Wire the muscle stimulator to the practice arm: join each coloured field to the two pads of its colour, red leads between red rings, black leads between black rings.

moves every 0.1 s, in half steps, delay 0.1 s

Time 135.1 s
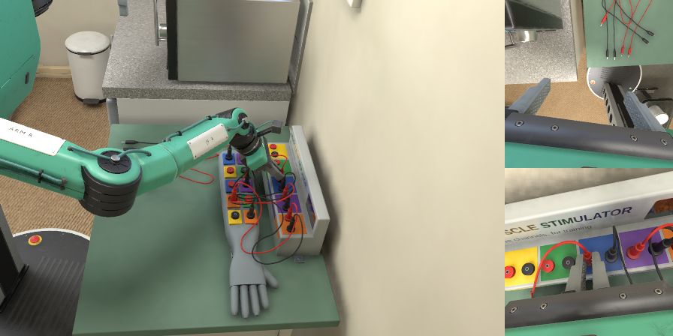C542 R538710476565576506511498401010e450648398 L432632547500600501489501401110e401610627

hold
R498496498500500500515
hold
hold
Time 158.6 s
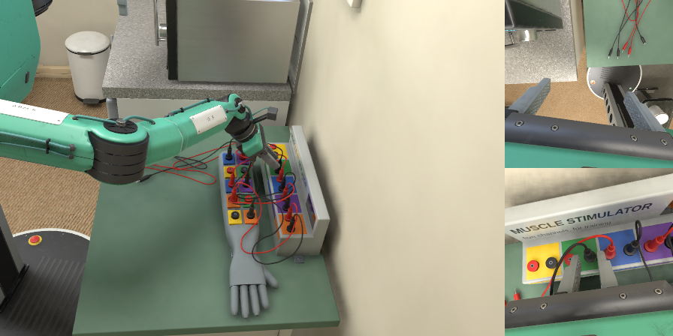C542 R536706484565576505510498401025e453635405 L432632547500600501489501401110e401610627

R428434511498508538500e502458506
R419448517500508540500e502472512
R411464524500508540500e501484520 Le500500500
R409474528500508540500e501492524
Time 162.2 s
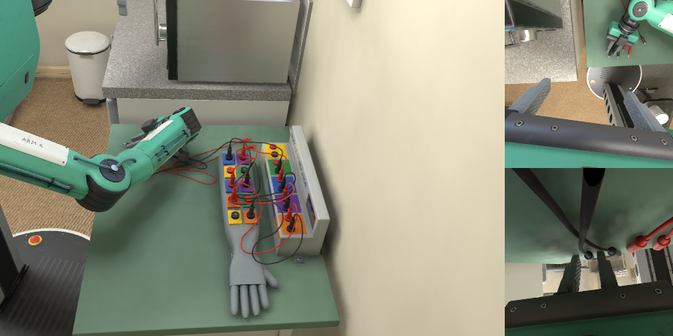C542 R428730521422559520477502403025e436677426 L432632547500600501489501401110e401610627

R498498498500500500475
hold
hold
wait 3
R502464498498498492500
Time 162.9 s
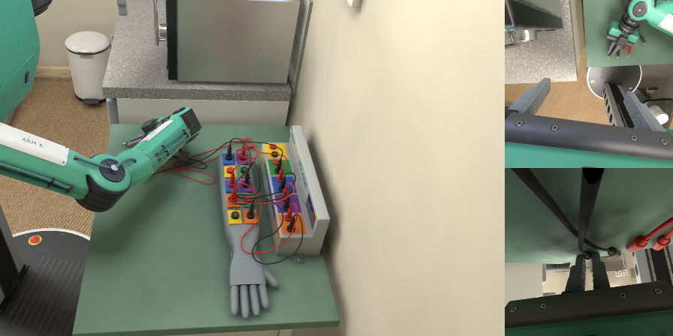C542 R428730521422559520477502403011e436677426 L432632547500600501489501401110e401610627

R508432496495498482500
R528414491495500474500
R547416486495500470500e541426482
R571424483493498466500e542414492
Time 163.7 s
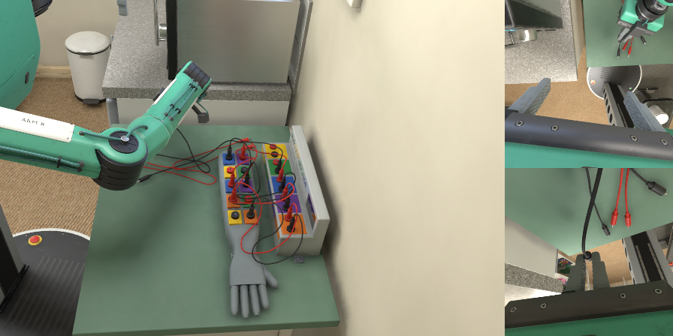C542 R448706517447584513479502402011e448653421 L432632547500600501489501401110e401610627

R595450480493498464500
R595450480492498462500
R597450480492500462500e508434508
R597452478492500462500e506434506
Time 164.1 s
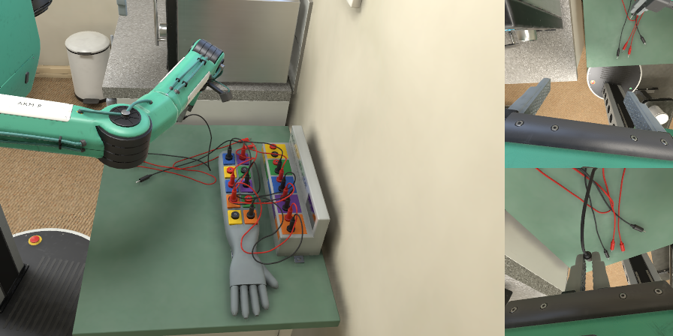C542 R467697513468594508480502402011e452639421 L432631547500600501489501401110e401610627

R597458478492498462500
R597468480492498462500
R601472480492500462500
R601482480494500462500e499470514
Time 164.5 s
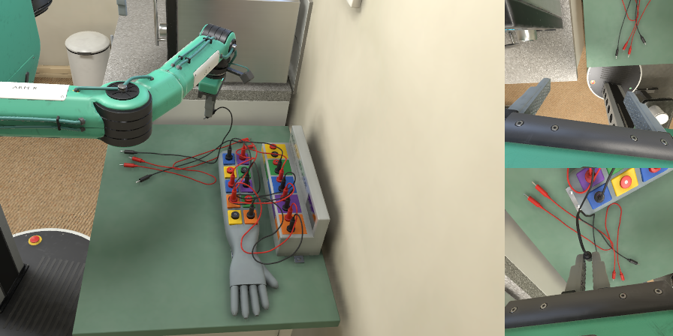C542 R490687509497600502481502402011e453627422 L432631547500600501489501401110e401610627

R601490480494500462500
R601494480494498460500
R601498478492498460500
R601504478492500462500
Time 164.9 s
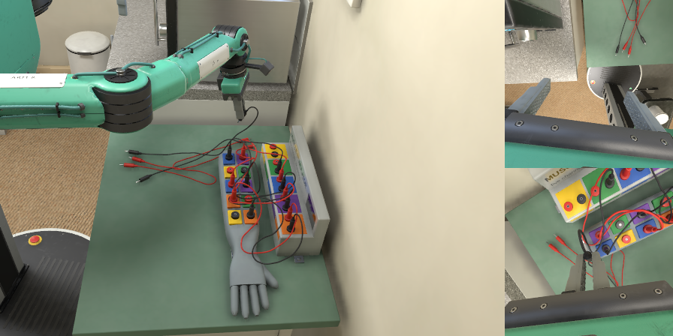C542 R512684505524597498482502402011e452622425 L432631547500600501489501401110e401610627

R595516480494500462500e495512528
R575546485494498462500e495526522
R552572490495498464500e495542522
R524578497497500474500
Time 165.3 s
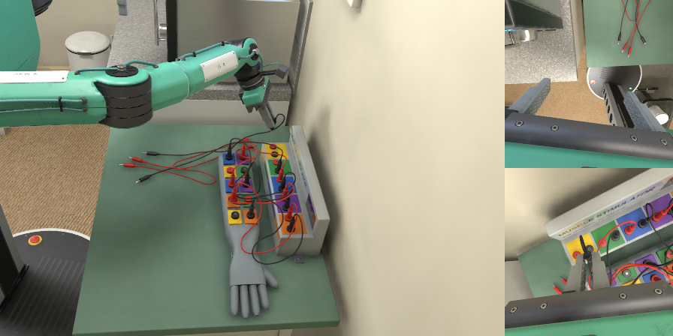C542 R531687501546589493483501401011e452624429 L432631547500600501489501401110e401610627

R506562498499500484500
R496536498
R494512498
hold
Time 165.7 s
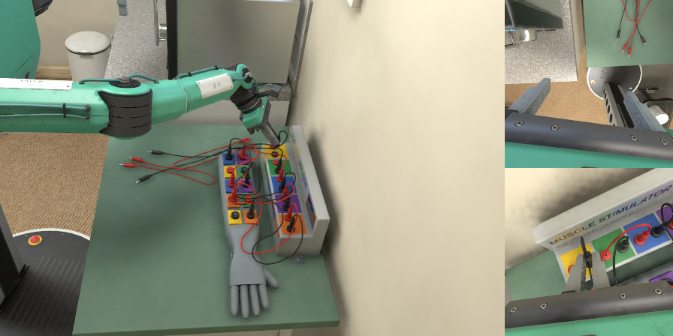C542 R536701501560580492484502401011e451632431 L432632547500600501489501401110e401610627

hold
hold
hold
hold
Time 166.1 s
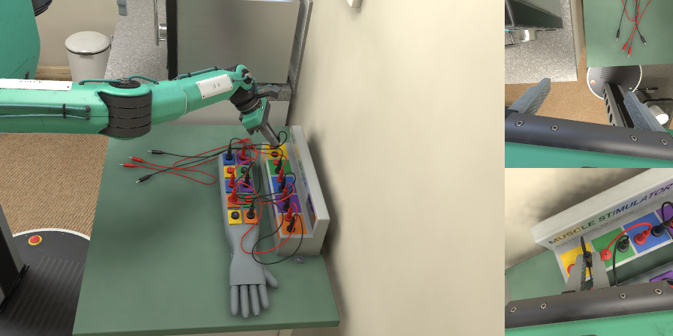C542 R536701500560580492484502401011e451632431 L432632547500600501489501401110e401610627

hold
R495510514
R491520528
R485518533
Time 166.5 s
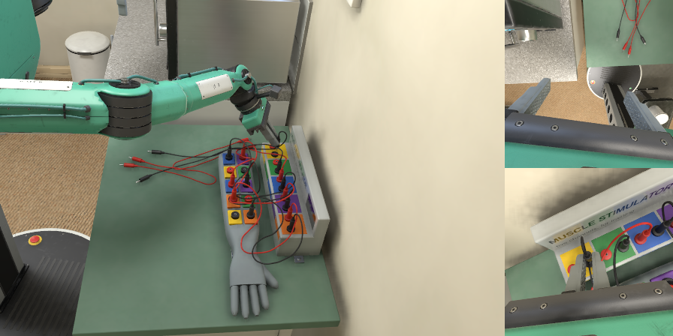C542 R536702501560580492484502401011e450633432 L432631547500600501489501401110e401610627

R487508527
R491502516
R494500508
R502498492
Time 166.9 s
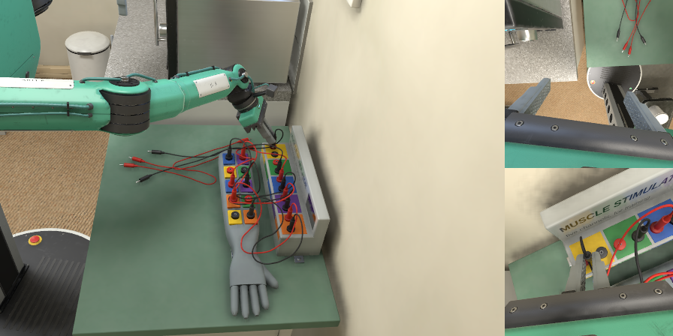C542 R534705508560580492484502401011e448635438 L432632547500600501489501401110e401610627

R505496480
R505496472
R501496474e505490484
R499496478e503490486
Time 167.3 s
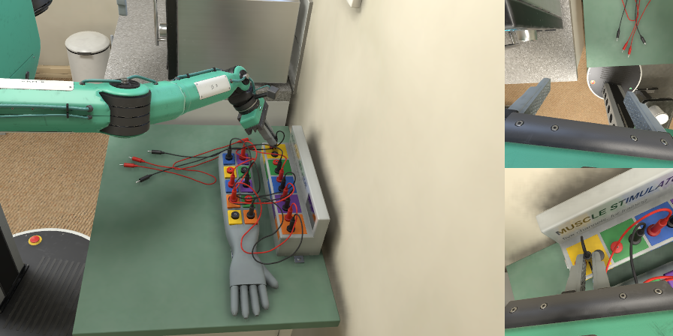C542 R535705505560580492484502401011e449635436 L432632547500600501489501401110e401610627

R497494486e502498492
hold
R498498496
hold
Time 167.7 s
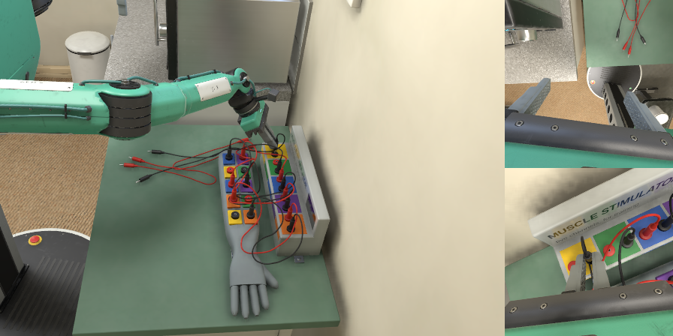C542 R535705502560580492484502401011e450634433 L432631547500600501489501401110e401610627

hold
R496498510
R495500522
R495504522
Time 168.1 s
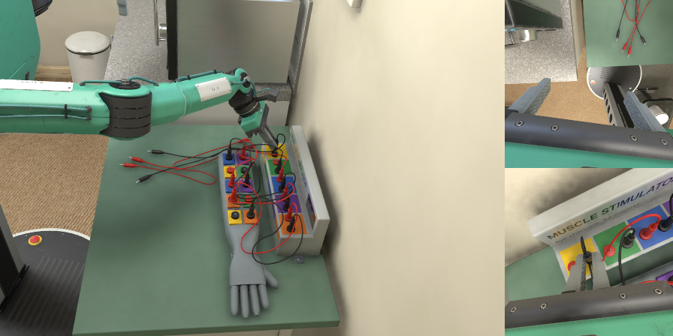C542 R535705503560580492484502401011e450634434 L432631547500600501489501401110e401610627

R500506512
R514504501
R522500495
R523498487
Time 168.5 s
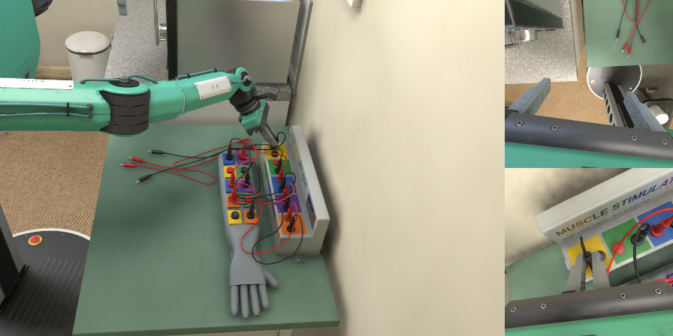C542 R536706506560580492484502401011e448636439 L432632547500600501489501401110e401610627

R517496479
R507496476
R499494474
R493490482
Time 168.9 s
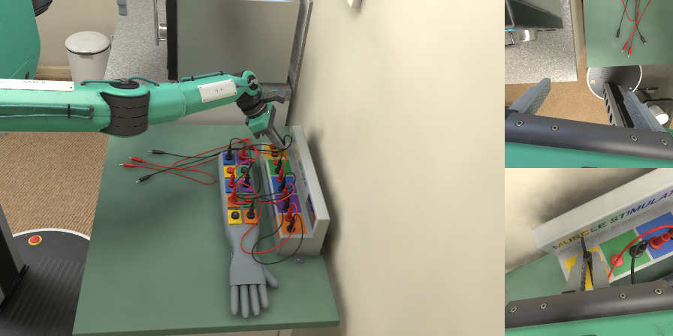C542 R540706503560580492484502401011e448638439 L432632547500600501489501401110e401610627

R488486494
R478488501
R472492501e506488494
R476496501
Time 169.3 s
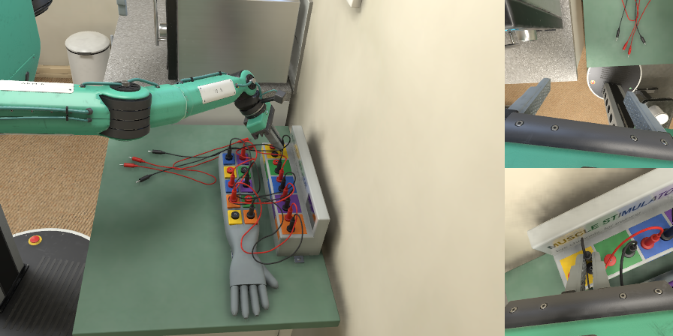C542 R538705501560580492484502401011e450636434 L432632547500600501489501401110e401610627

R484498501
hold
hold
hold
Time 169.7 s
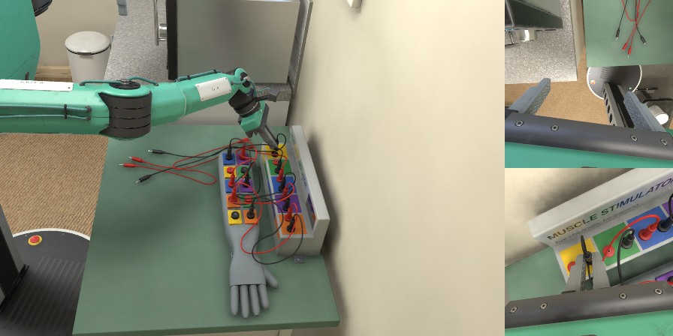C542 R535705502560580492484502401011e450634433 L432632547500600501489501401110e401610627

R496498498
hold
R496496498498500496500
R498496498494500492500
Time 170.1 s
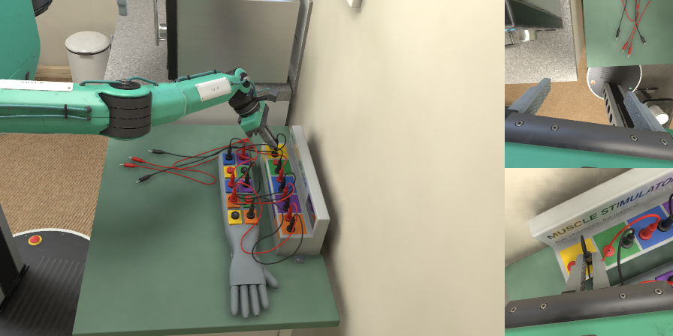C542 R535705502560580492484502401011e450634433 L432632547500600501489501401110e401610627

R498504498494500494500
R498514498496500496500
R496514498
hold
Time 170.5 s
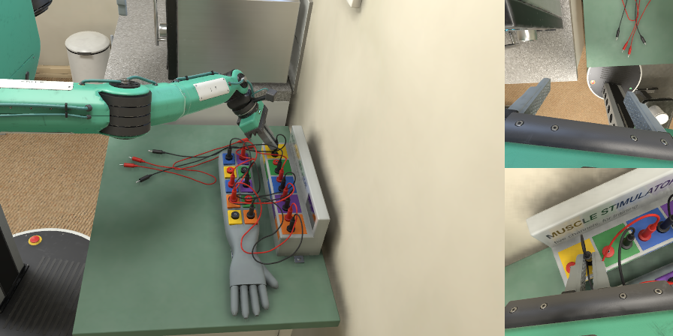C542 R535706502562577489484499401011e450635434 L432632547500600501489501401110e401610627

hold
R498512498
R498522498
R498526498
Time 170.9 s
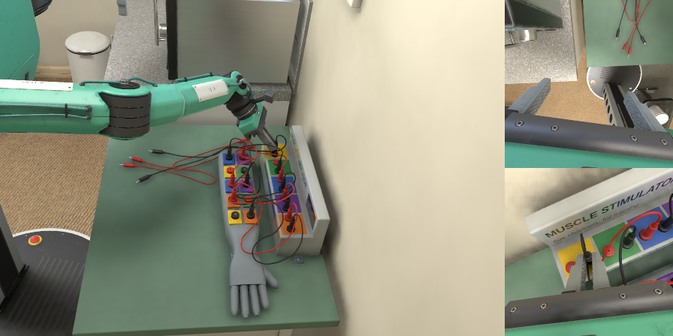C542 R535707502563577489484499401011e449635435 L432631547500600501489501401110e401610627

R496530498
R498530498
hold
R498512496
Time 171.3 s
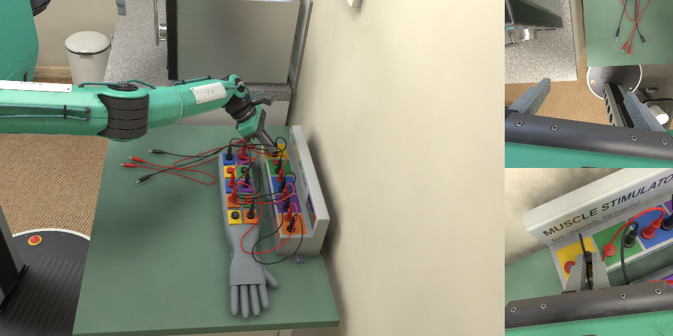C542 R535709502565575489484499401011e449637436 L431631547500600501489501401110e401610627

R498500496
R498498496
hold
hold
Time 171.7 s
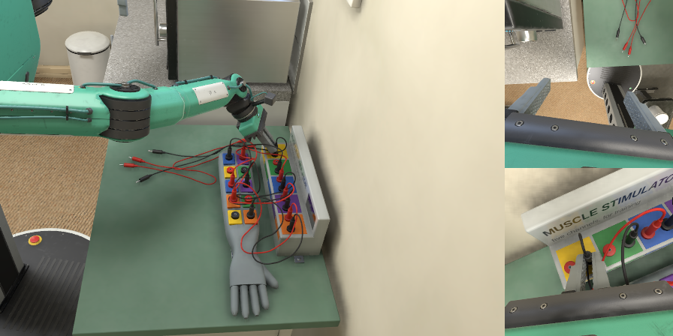C542 R535709502563577489484499401011e449637435 L432632547500600501489501401110e401610627

hold
R496494498
R496490498
R496488498
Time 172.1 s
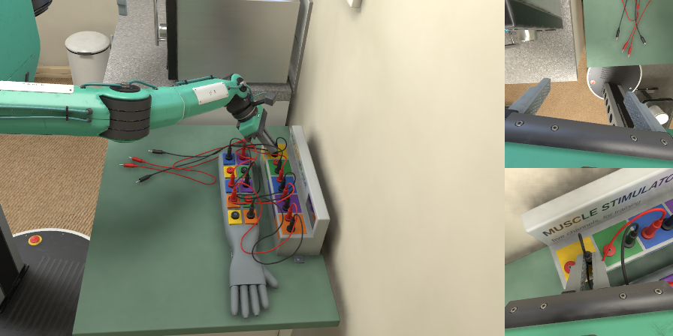C542 R535709502563577489484499401011e449637435 L432631547500600501489501401110e401610627

hold
hold
hold
hold
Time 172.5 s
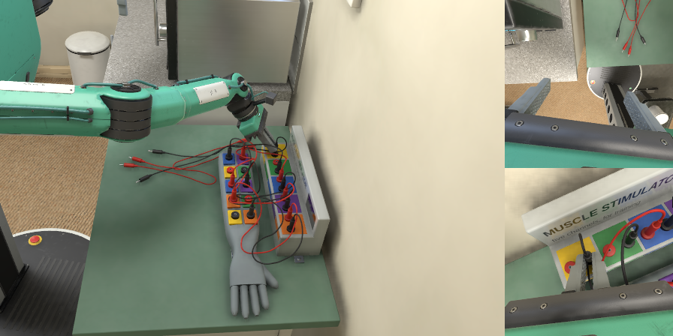C542 R535708502563577489484499401011e449636435 L432632547500600501489501401110e401610627

R496490498500500500513
hold
hold
R496500496
hold
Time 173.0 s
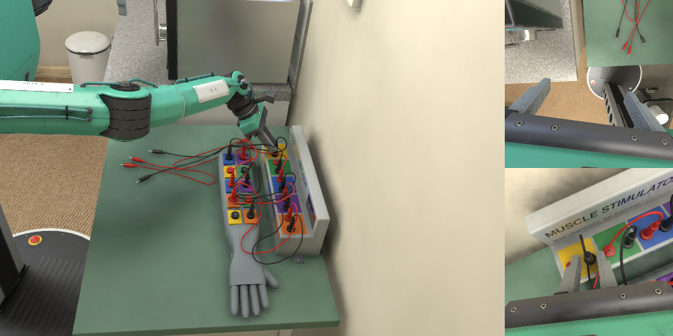C542 R535707502562577489484499401024e450636434 L432631547500600501489501401110e401610627

hold
R500492496e498492506
R506478494
R512464492
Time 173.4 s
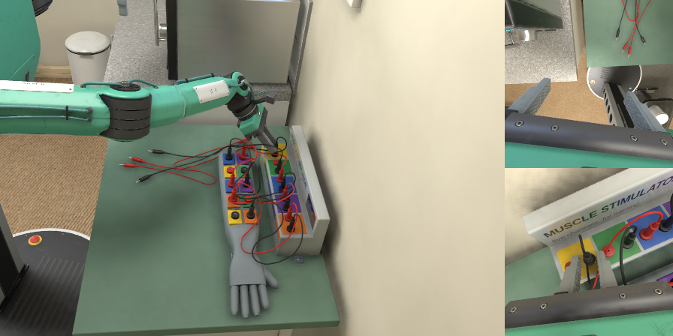C542 R535707502562577489484499401024e450635434 L432632547500600501489501401110e401610627

R514462489
R510472492
R504484494
hold
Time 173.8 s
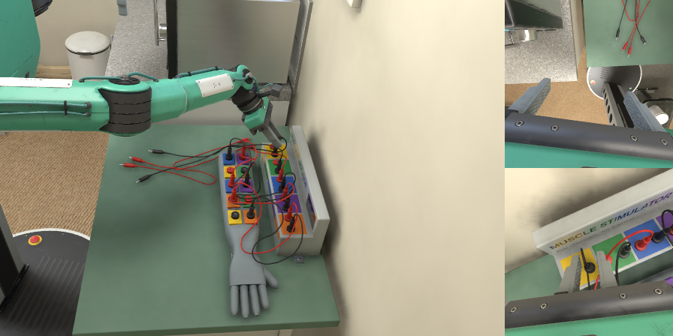C542 R538701500562577489484499401024e450632434 L432631547500600501489501401110e401610627

hold
hold
R498498496
R498498492500502498500 B500500502
R497498486 B500500504
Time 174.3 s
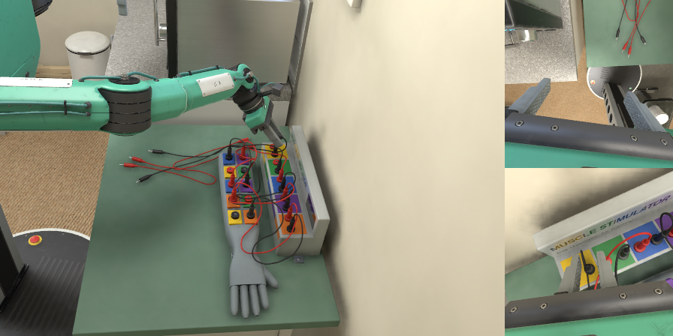C542 R538700500562577489484499401024e450632434 L432632547500600501489501401110e401610627

R499498480500502500500 B500500506
R501496474500504500500 B500500508
R501496470500504500500 B500500511
R501498464500504500500 B500500513
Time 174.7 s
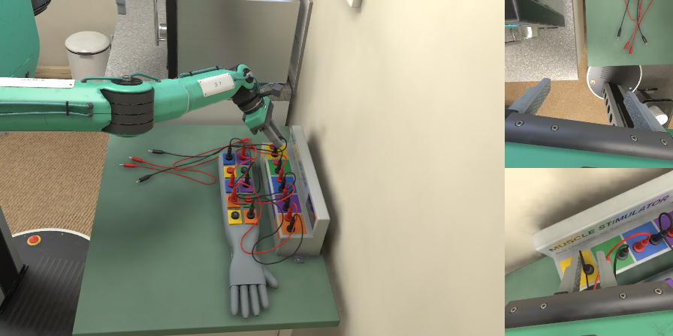C542 R538700500563577489484499401024e452631432 L431632549500600501491501400110e398610628

R501498458500506500500 B500500514
R502498456500508500500e504496474 B500500515
R502498450500508500500e506494472 B500500517
R503498446500508500500e506492468 B500500519
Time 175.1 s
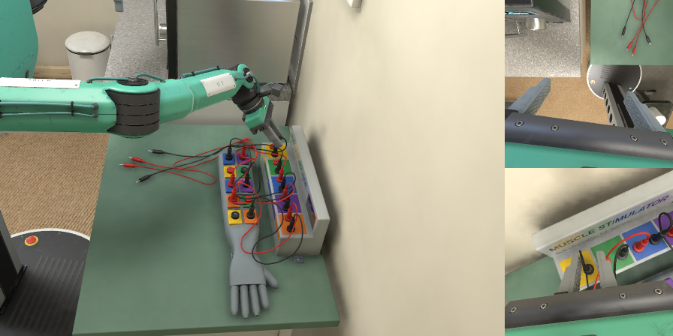C542 R538700500563577489484499401024e455630431 L427632552500600501495501400110e392610630

R506496442500508500500e505490462 B500500521
R505496440500508500500 B500500522
R506498436500508500500 B500500523
R505498434500510500500 B500500523
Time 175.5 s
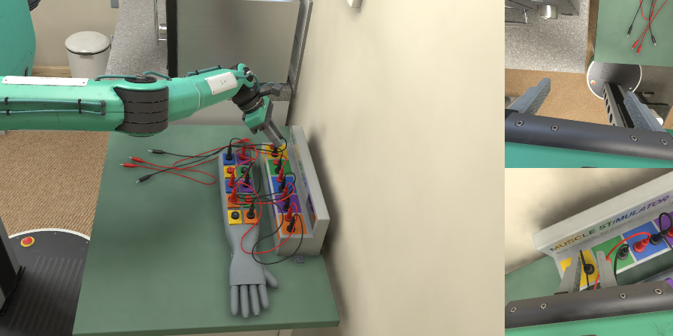C542 R538700500563577489484498401024e459628429 L422632557500600501501501400110e383610633

R506498432500510500500 B500500524
R506498430500510500500e507494456 B500500525
R505498428500510500500e506490454 B500500525
R504496430500510500500e505492452 B500500525
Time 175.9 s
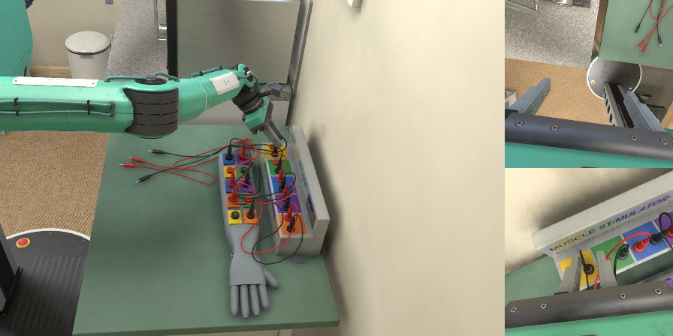C542 R538700500563577489484499401024e464627427 L416632563500600501508501400110e371610635

R505496430500510500500e505494456 B500500525
R506500432500510500500e504498456 B500500525
R508496432500510500500e504496458 B500500524
R504500433500510500500e503496458 B500500523
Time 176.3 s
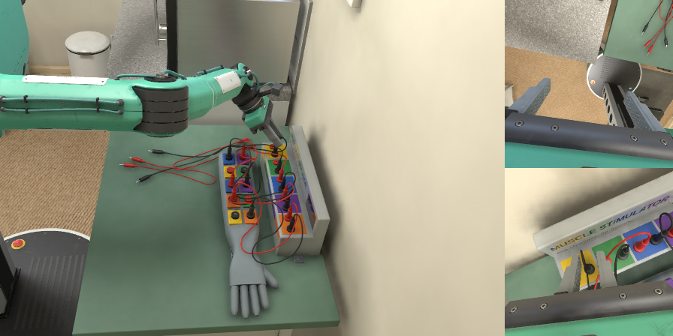C542 R538700500563577489484499401024e469624425 L410631567500600501515501401110e359610637

R505496435500510500500e503494460 B500500523
R503498439500510500500e504496462 B500500522
R505498443500508500500e502498463 B500500521
R506498445500508500500e501494467 B500500519
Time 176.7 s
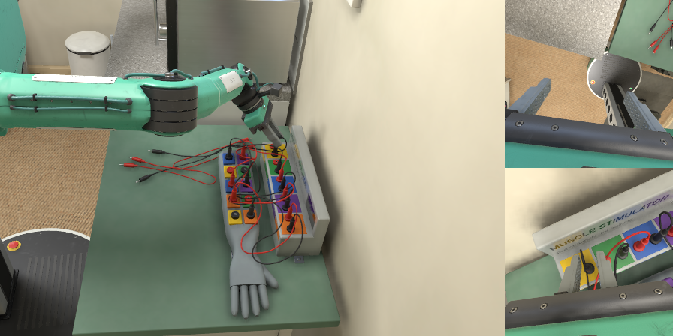C542 R538700500563577489484499401024e473623424 L404632572500600501521501402110e348610638

R505498449500506500500 B500500518
R505498453500506500500 B500500516
R503498459502506501500 B500500515
R502498465500506500500 B500500513
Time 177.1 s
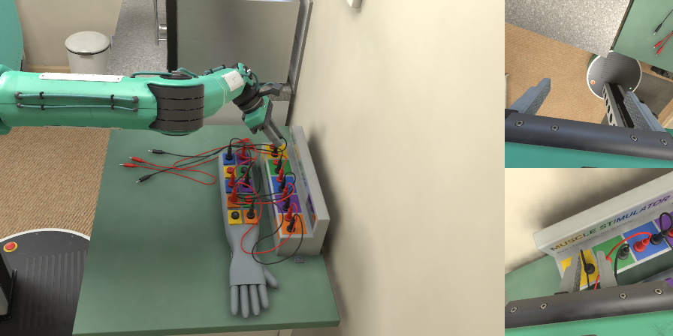C542 R538700500563577489484499401024e476622424 L398631575500600501527501404110e340611638

R503498469500504500500 B500500511
R501498475500504500500 B500500508
R502498479 B500500506
R501498486 B500500504
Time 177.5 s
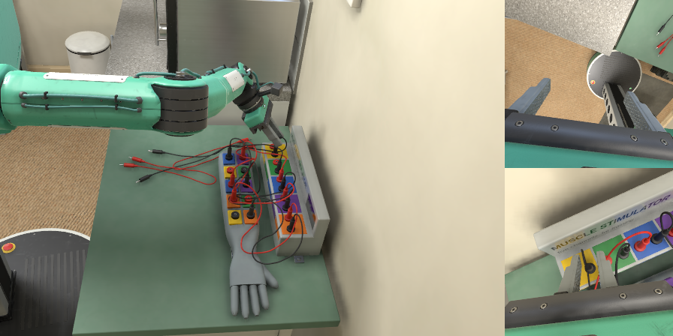C542 R538700500563577489484499401024e478622423 L395632577500600501530501405110e334611637

R498498493 B500500503
hold
hold
hold
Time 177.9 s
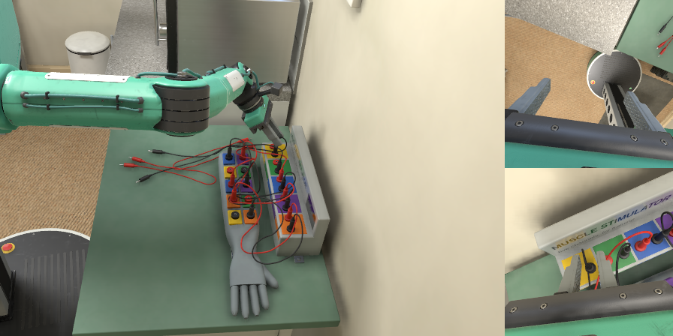C542 R538700501563577489485499401024e479622423 L394632577500600501530501405110e333611637

R499498497
R506496500499500502500
R511494504497498501500
R514496512497498501500
R513500520
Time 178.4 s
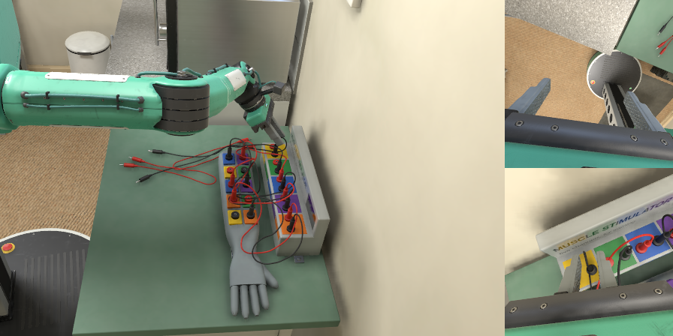C542 R539700501562577489485498401024e479622424 L394631577500600501530501405110e333611637

R510502528
R506500533
R502498533
R496496533
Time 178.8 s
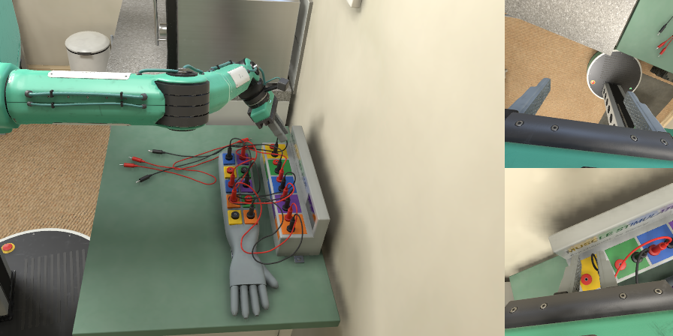C542 R542700507562578488485497401024e478624431 L394632577500600501530501405110e333611637

R484488524
R474478511e498484510 Le502500501
R471470493
R471470476
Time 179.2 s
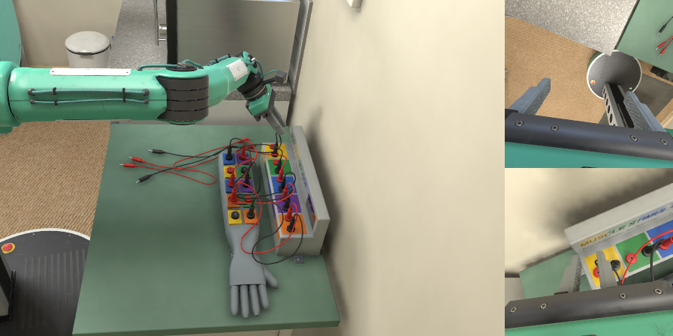C542 R539698512562578489485497401024e478623435 L394632577500600501530501405110e333611637

R480480460
R488492454
R494498465
hold
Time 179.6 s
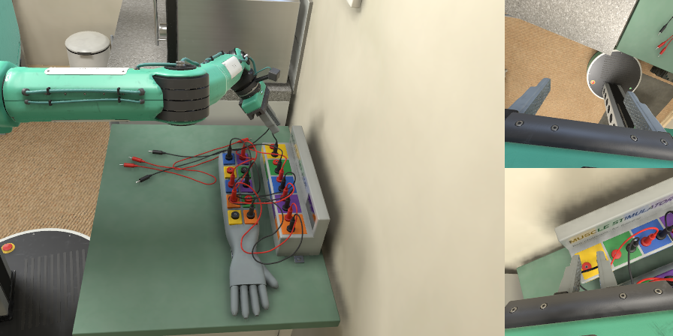C542 R535694506562577489486497401024e478619427 L394631577500600501530501405110e333610637

hold
hold
hold
hold
